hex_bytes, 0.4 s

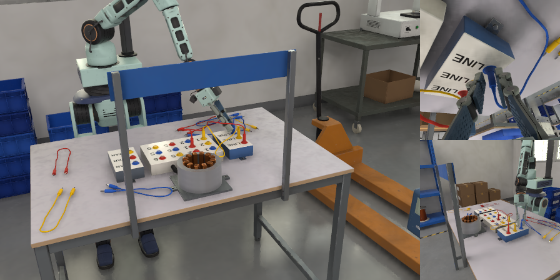R 59 666 1621, 54 83 -17, 29 0 96, 20. Base. Camera 1546, -1 41 91, 100 3 0

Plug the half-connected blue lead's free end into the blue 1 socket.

7FF80A6DF800800800D38800800800
